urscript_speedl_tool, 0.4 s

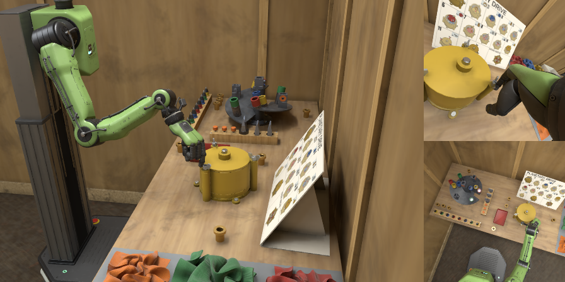R -74 642 1183, 0 100 0, 76 0 -65, 25, tips 15 20 124, 14 78 126, 7 43 74, -10 40 66. Base. Camera 782, -1 44 90, 100 2 0

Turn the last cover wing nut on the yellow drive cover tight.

speedl(in_tool([0.037, 0.065, 0.002, 0.01, -0.01, -0.09]), a=5)
rq_move(198)
set_thumb([0.000, 0.000, 0.000])
set_index([0.001, -0.007, -0.001])
set_middle([0.000, 0.000, 0.000])
set_ring([0.000, 0.000, 0.000])
set_base([0.000, 0.000, 0.000])
